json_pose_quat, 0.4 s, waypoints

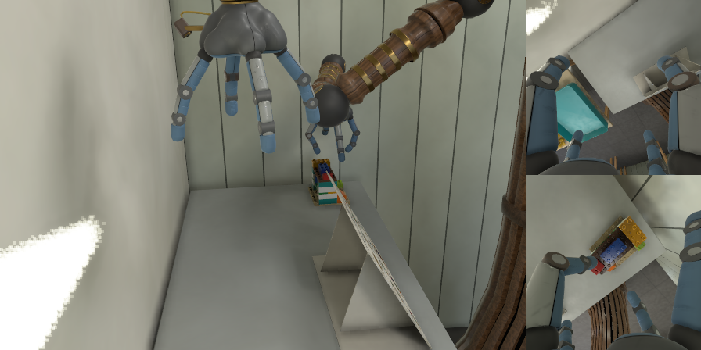R 275 -645 192, 0 -1 -100, -98 21 0, 85, tips 0 -53 179, 143 0 160, 0 52 179, -142 0 161. L 773 151 551, 0 0 -100, 0 -100 0, 195, tips 0 110 179, 110 0 179, 0 -110 179, -110 0 179. Camera 964 912 769, -25 -90 -37, -96 28 -5
{"right": {"position": [0.275, -0.645, 0.192], "rotation": [0.001, 0.628, -0.778, 0.003], "gripper": 0.085, "thumb": [0.000, -0.053, 0.179], "index": [0.143, 0.000, 0.160], "middle": [0.000, 0.052, 0.179], "ring": [-0.142, 0.000, 0.161]}, "left": {"position": [0.773, 0.151, 0.551], "rotation": [0.001, -1.000, 0.000, 0.002], "gripper": 0.195, "thumb": [0.000, 0.110, 0.179], "index": [0.110, 0.000, 0.179], "middle": [0.000, -0.110, 0.179], "ring": [-0.110, 0.000, 0.179]}}

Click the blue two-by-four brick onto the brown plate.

{"right": {"position": [0.239, -0.586, 0.228], "rotation": [-0.002, 0.638, -0.770, -0.001], "gripper": 0.090, "thumb": [0.000, -0.054, 0.179], "index": [0.146, 0.000, 0.158], "middle": [0.000, 0.055, 0.179], "ring": [-0.146, 0.000, 0.158]}, "left": {"position": [0.773, 0.152, 0.551], "rotation": [0.000, -1.000, 0.000, 0.001]}}
